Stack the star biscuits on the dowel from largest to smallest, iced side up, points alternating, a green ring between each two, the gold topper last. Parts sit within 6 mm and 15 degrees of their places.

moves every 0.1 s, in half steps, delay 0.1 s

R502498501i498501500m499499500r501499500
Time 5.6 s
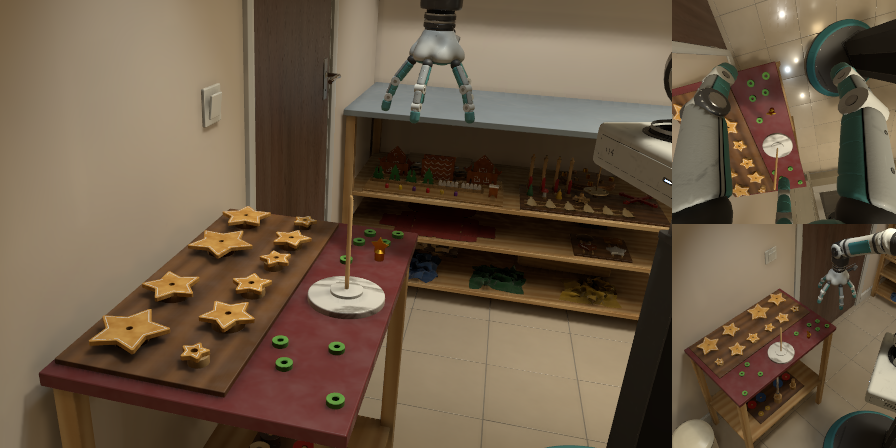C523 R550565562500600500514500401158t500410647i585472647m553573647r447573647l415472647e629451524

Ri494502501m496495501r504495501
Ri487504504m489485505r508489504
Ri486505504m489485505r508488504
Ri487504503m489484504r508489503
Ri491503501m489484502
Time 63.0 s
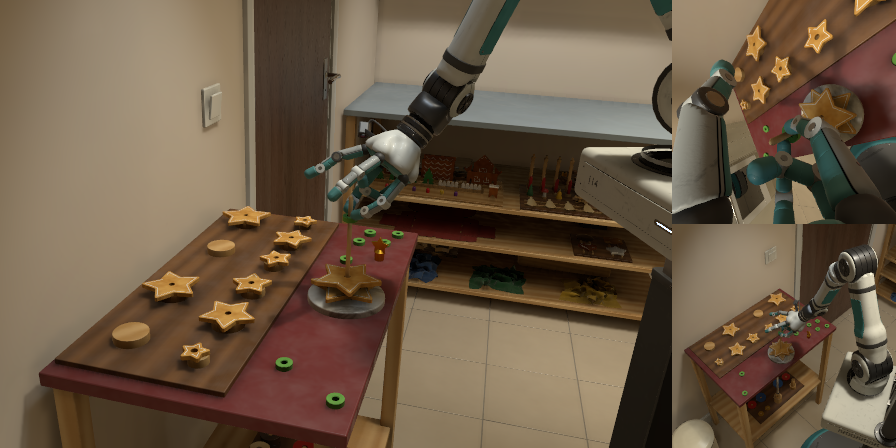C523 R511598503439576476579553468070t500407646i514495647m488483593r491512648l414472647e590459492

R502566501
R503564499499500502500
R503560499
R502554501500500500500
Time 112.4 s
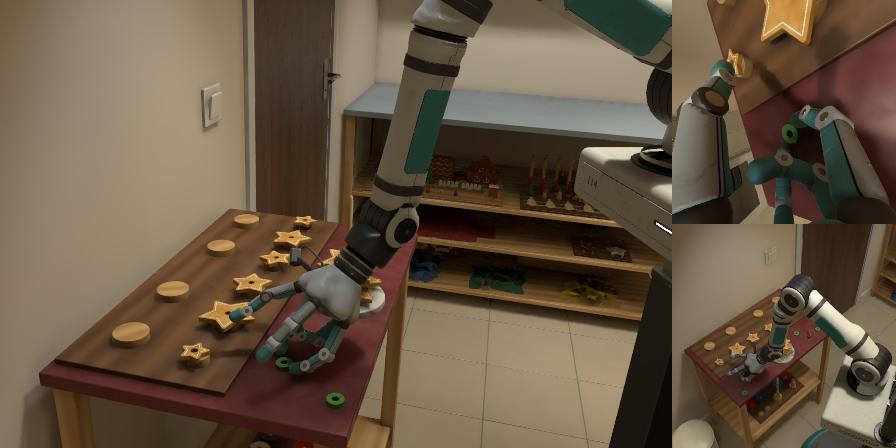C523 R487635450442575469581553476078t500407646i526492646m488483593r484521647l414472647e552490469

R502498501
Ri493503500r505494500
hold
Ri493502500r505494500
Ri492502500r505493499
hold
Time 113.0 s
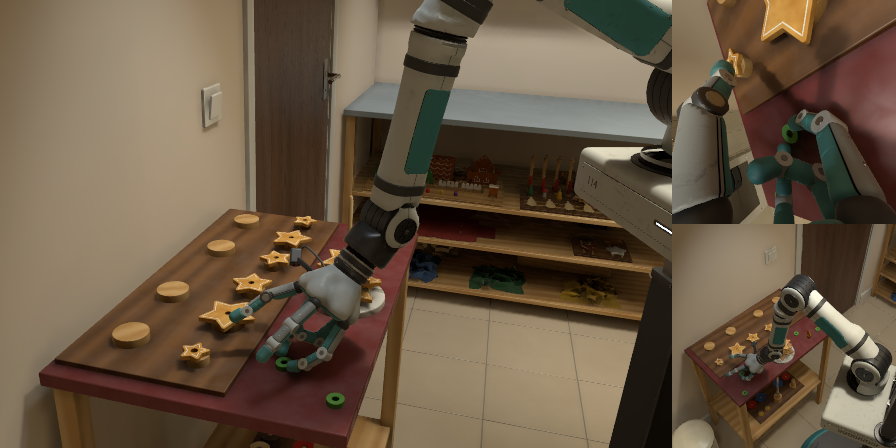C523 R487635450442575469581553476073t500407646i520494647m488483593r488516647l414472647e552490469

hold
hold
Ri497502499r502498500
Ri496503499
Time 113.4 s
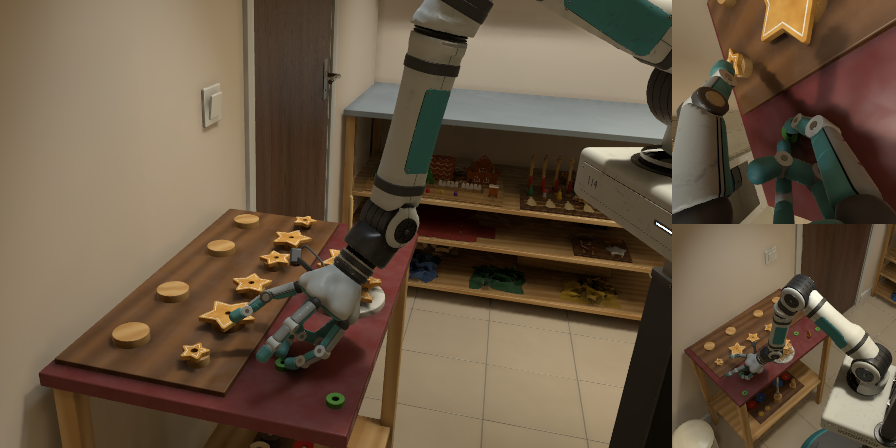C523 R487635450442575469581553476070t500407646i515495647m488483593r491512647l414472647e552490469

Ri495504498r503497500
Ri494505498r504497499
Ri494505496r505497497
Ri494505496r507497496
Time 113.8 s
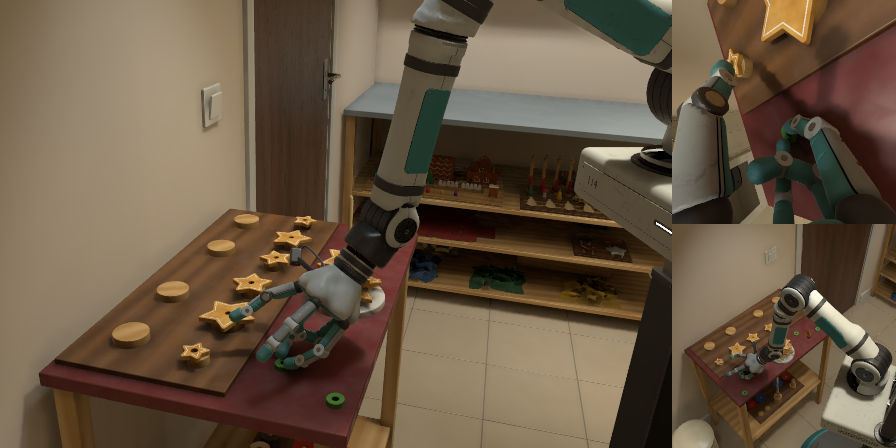C523 R487635450442575469581553476070t500407646i514495648m488483593r490511648l414472647e552490469

R502498501
R502490501
R502480501
R502468504
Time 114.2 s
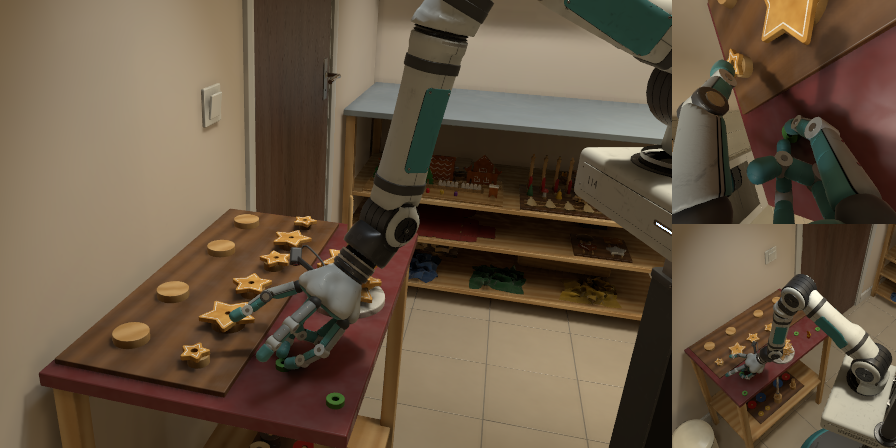C523 R487634450442575469581553476070t500407646i514496647m488483593r491513648l414472647e552489469

R504462505
R502472504
hold
hold
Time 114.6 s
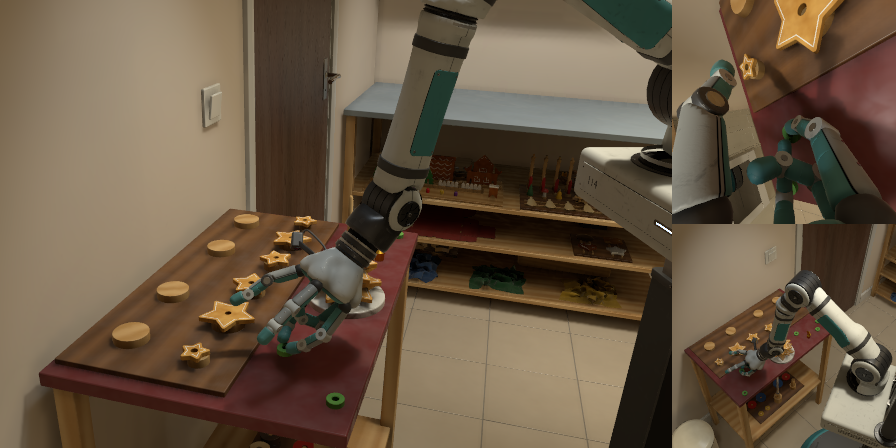C523 R488628451442575469581553476070t500407646i514496647m488483593r492513648l414472647e556484469

hold
R502484504
R505468508500502500500
R510454518500504500500
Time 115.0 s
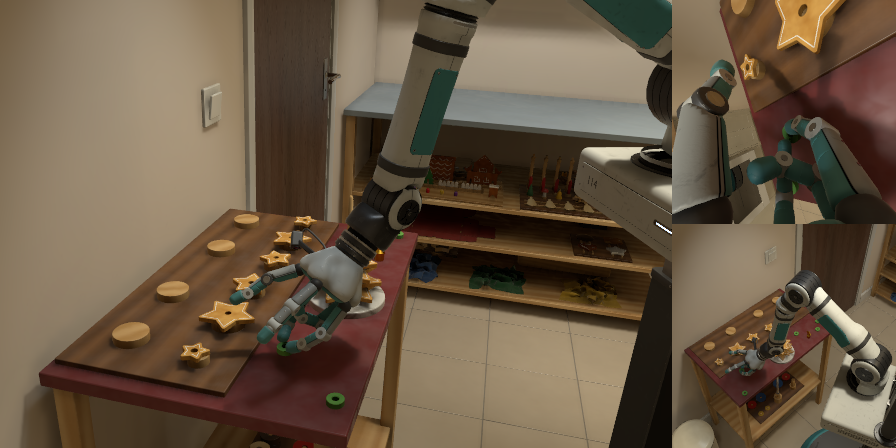C523 R488626451442575469581553476070t500407646i514496647m488483593r492513648l414472647e558481470

R514446527500504500500
R520438540500504500500
R526432553
R531426564500504500500
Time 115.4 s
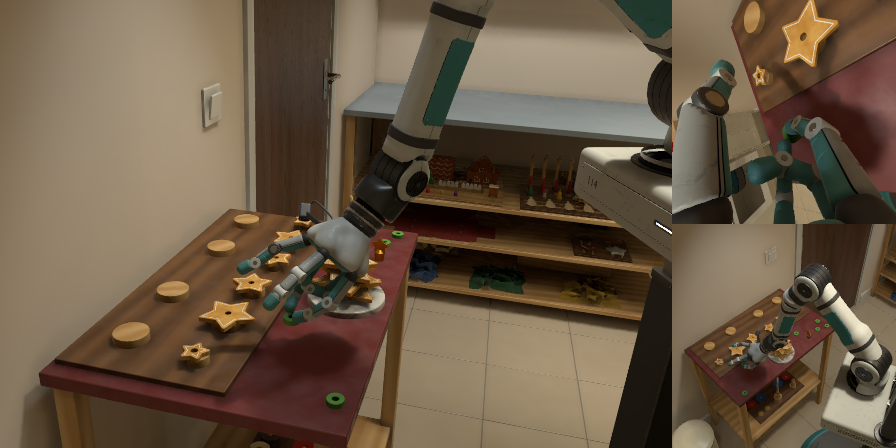C523 R491614458441575471580553474070t500407646i514496647m488483593r492513648l414472647e568471474

R533424569
R534426575500504500500
R535430577
R536432579499502497500
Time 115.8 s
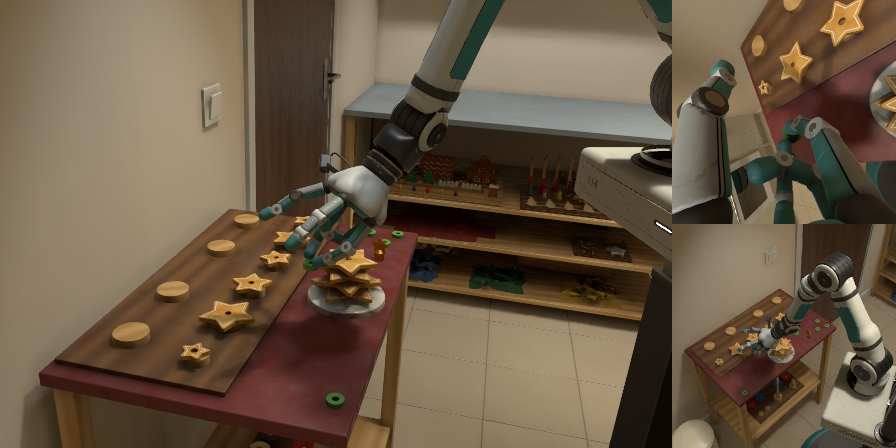C523 R497600471440575473580554472070t500407646i514496647m488483593r492513648l414472647e580462478

R538436580499504497500
R539444582500504500500
R539454582500504500500
R534468575
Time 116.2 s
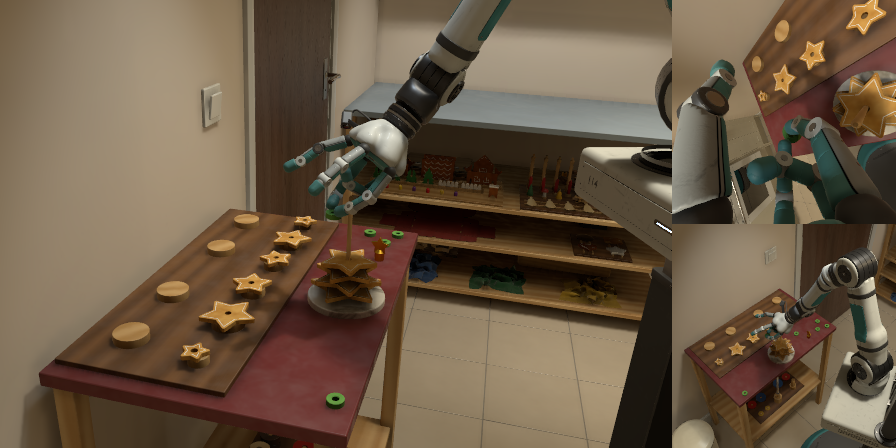C523 R505587488439575474579553470070t500407646i514496647m488483593r492513648l414472647e595455482

R528482562500502500500
R520492545
R513498529
R507500516
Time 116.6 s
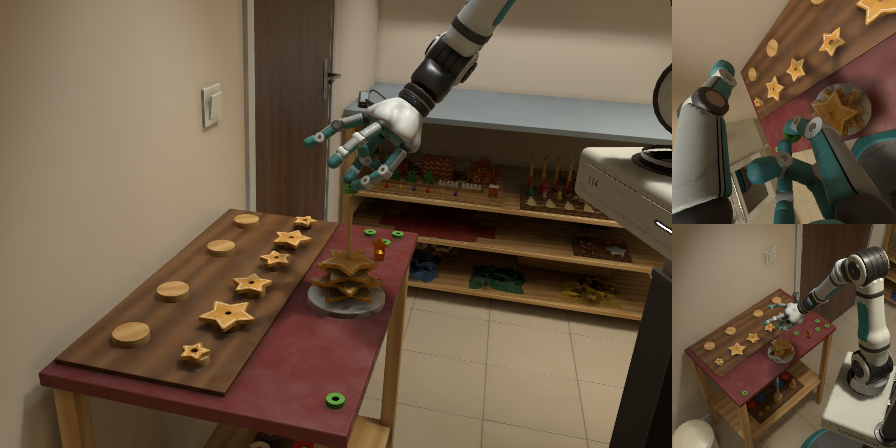C523 R511582502439575475579553469070t500407646i514496647m488483593r492513648l414472647e600453485

hold
hold
R501498498
hold
hold
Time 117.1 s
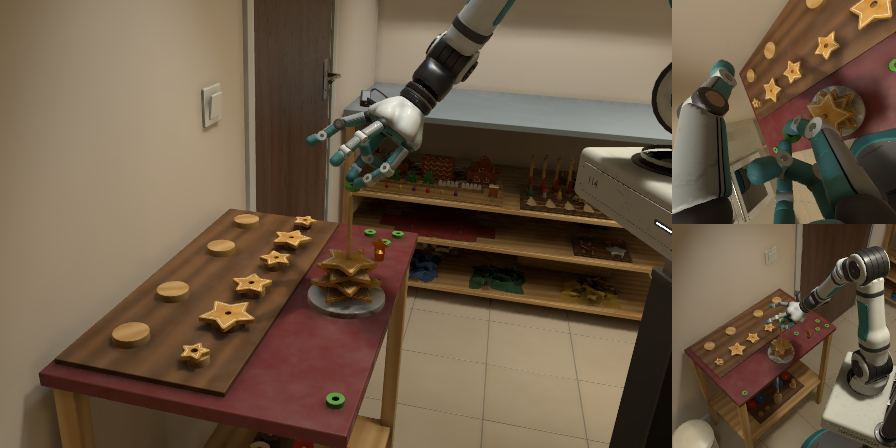C523 R511582504439575475579553469070t500407646i514496647m488483593r492513648l414472647e601453486

hold
R500506500
R498512499
R498514499
R500512500
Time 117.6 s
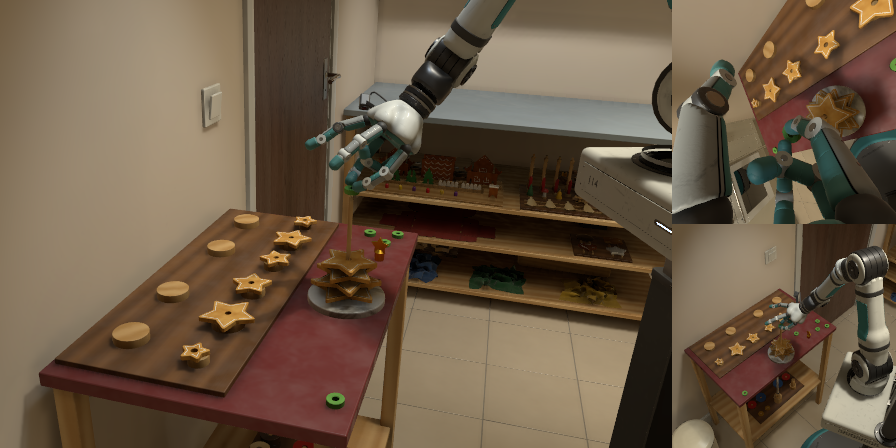C523 R511584504439575475579553469070t500407646i514496647m488483593r492513648l414472647e599454487

R503512499
R503514499
R503520499
R500526500
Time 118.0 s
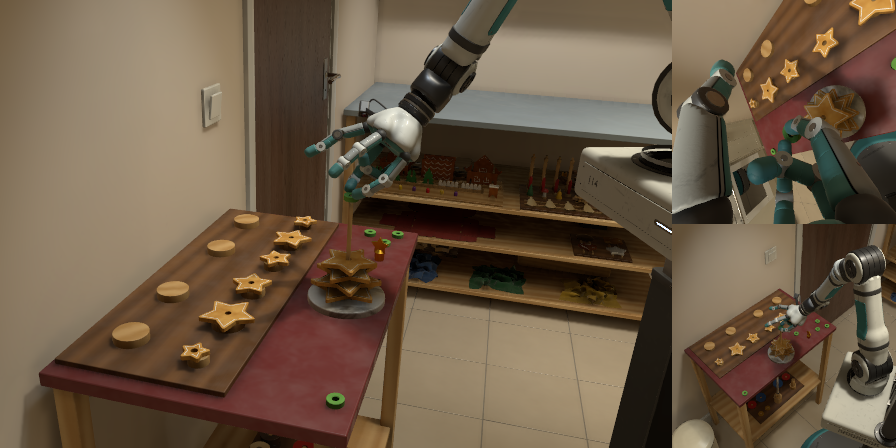C523 R511587504439575475579553469070t500407646i514496647m488483593r492513648l414472647e597455488

R502540501
R502552501
R502560501
R500562500
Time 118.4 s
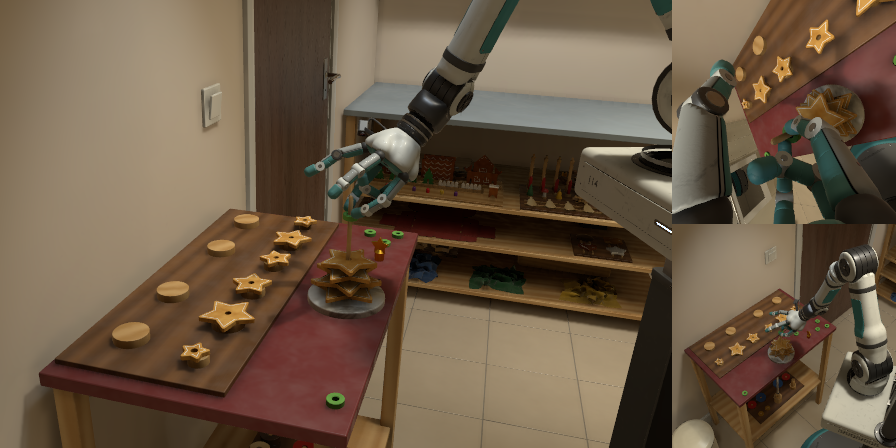C523 R511597504439575475579553469070t500407646i514496647m488483593r492513648l414472647e591459492

R503558499
R503552499
R503542499
R503534499
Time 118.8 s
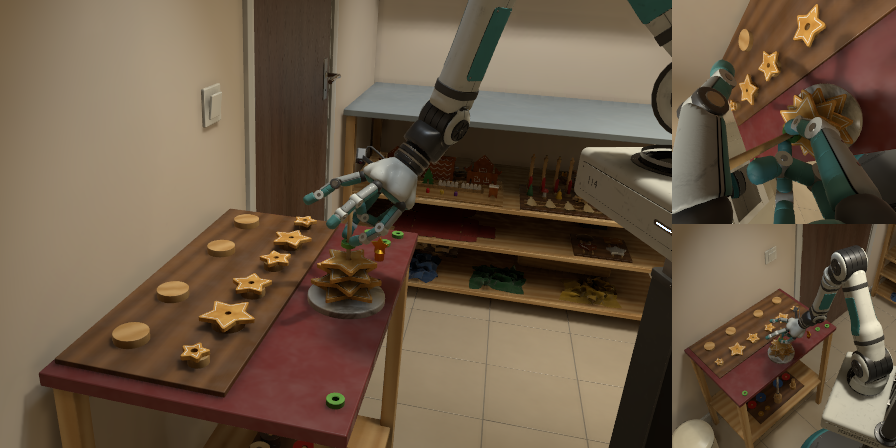C523 R511610504439575475579553469070t500407646i514496647m488483593r492513648l414472647e581467498

R503522499
R502514501
hold
R503500499
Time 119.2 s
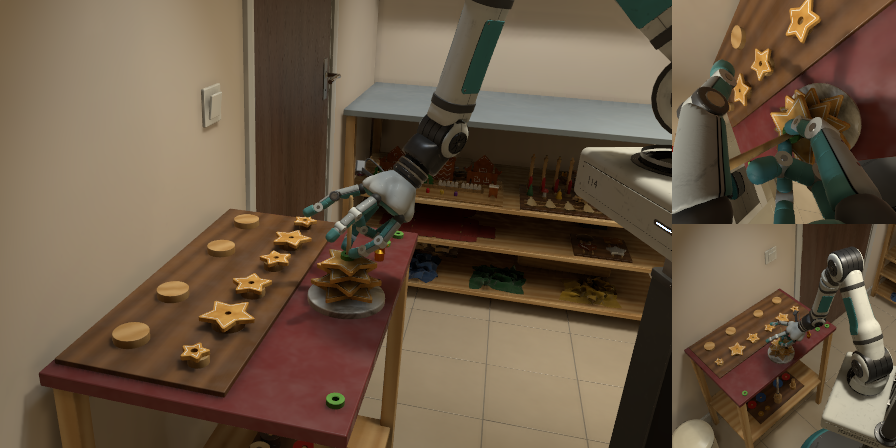C523 R511614504439575475579553469070t500407646i514496647m488483593r492513648l414472647e577471501

hold
hold
hold
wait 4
Ri507498500r495506500
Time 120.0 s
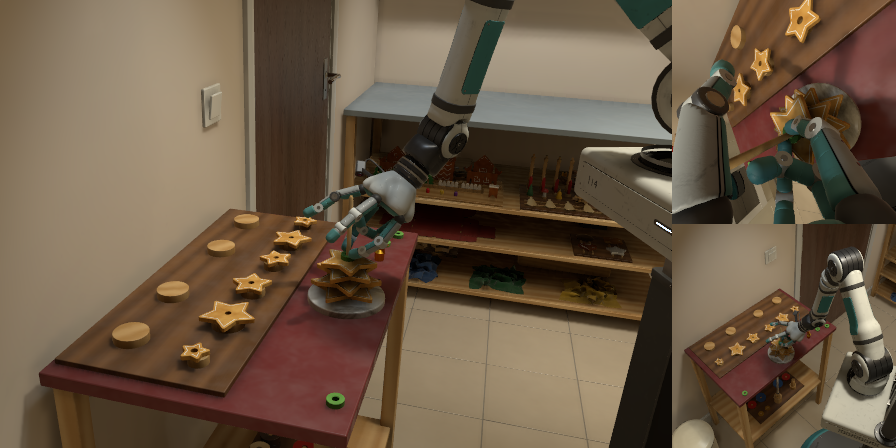C523 R511614504439575475579553469070t500407646i514496647m488483593r492513648l414472647e577471501

hold
Ri507497500r495506500
Ri508497500r496505500
Ri504498500r498502499
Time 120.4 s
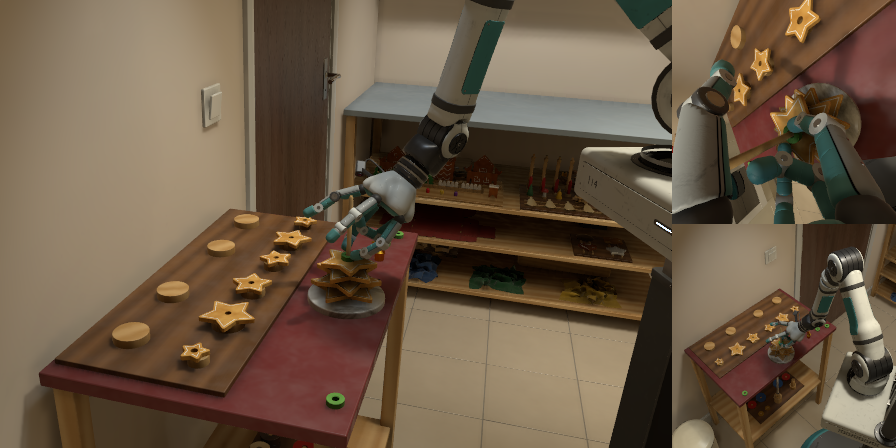C523 R511614504439575475579553469075t500407646i520494647m488483593r487519648l414472647e577471501

hold
hold
hold
hold
R504484498502502501500
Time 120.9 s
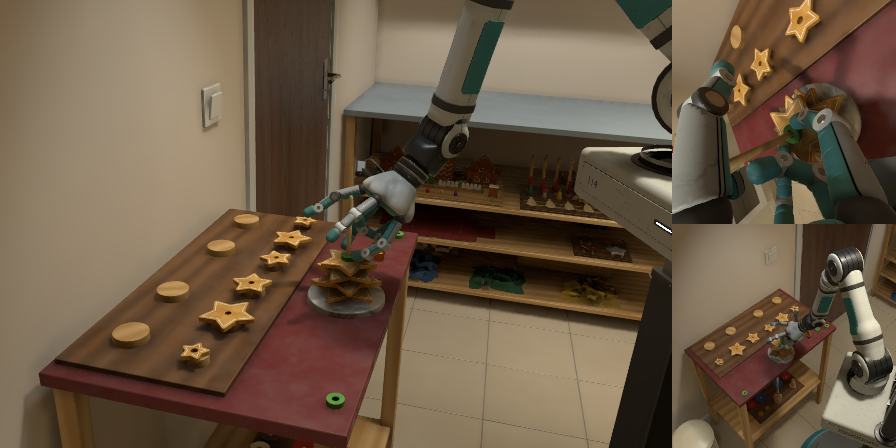C523 R511614504439575475579553469076t500407646i523493647m488483593r486520647l414472647e577471501

R504468498503506499500
R508460495501510494500
R510462495501516487500
R514466492502522482500
